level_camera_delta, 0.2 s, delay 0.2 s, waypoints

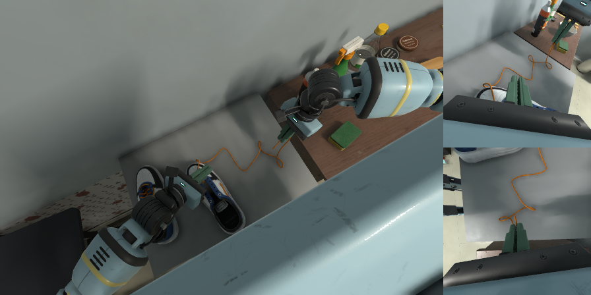R 124 632 251, -32 93 -19, -57 -3 82, 3. L -116 620 150, 52 56 64, 80 -5 -60, 3. Base. Camera 744, -11 94 33, 99 11 0

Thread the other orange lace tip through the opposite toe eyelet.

R502488506493527510503 L520470570489463510501 B500501500
